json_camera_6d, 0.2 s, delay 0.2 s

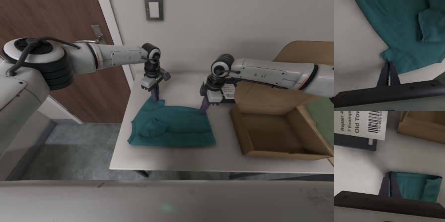R 192 -6 593, 0 58 81, -1 81 -58, 5. L -63 -70 638, 0 58 81, -55 68 -49, 6. Base. Head 0 54. Camera 493, 0 -58 -81
{"right": {"position": [0.192, -0.006, 0.593], "rotation": [1.000, 0.009, -0.008, -0.012, 0.815, -0.580], "gripper": 0.005}, "left": {"position": [-0.063, -0.070, 0.638], "rotation": [0.836, 0.447, -0.318, -0.549, 0.680, -0.486], "gripper": 0.006}, "base": [0.000, 0.000, 0.000], "head": [0.001, 0.950]}

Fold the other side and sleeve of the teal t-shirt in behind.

{"right": {"position": [0.193, -0.004, 0.591], "rotation": [1.000, 0.007, -0.009, -0.011, 0.812, -0.584], "gripper": 0.006}, "left": {"position": [-0.063, -0.073, 0.631], "rotation": [0.841, 0.441, -0.314, -0.541, 0.684, -0.489], "gripper": 0.007}, "base": [0.000, 0.000, 0.000], "head": [-0.001, 0.947]}
